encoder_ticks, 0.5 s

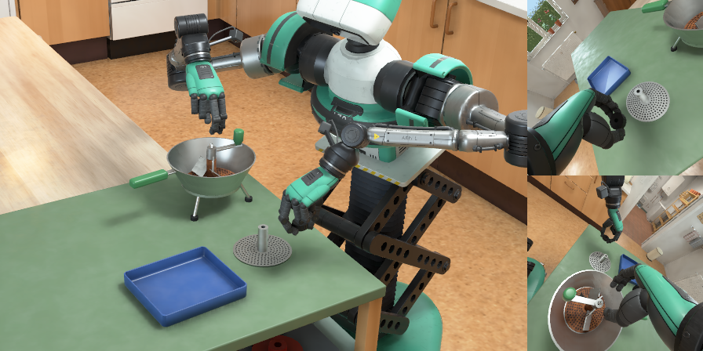R joints 63 58 -18 129 97 -91 -6, 415 -160 205, 2 0 -100, 41 91 1, 41, tips 15 19 124, 24 75 126, 6 75 125, -10 40 66, -22 40 59. L joints 133 70 -117 137 69 -56 50, 457 151 94, -2 0 -100, -91 41 1, 23, tips 15 -27 124, 23 -67 125, 6 -63 125, -10 -43 56, -22 -41 51. Torso joints 139. Base. Camera 1641 1142 1034, -65 -60 -47, -69 72 3
2760,2707,1838,3517,3151,1008,1976,41,15,19,124,24,75,126,6,75,125,-10,40,66,-22,40,59,3557,2848,720,3603,2831,1408,2614,23,15,-27,124,23,-67,125,6,-63,125,-10,-43,56,-22,-41,51,139,0,0,2048

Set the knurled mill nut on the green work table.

2741,2714,1844,3523,3151,1017,1970,41,15,18,124,24,75,126,6,75,125,-10,40,66,-21,39,60,3480,2978,651,3516,2901,1562,2228,8,17,-44,119,22,-56,123,6,-56,122,-10,-43,55,-21,-41,52,139,0,0,2048
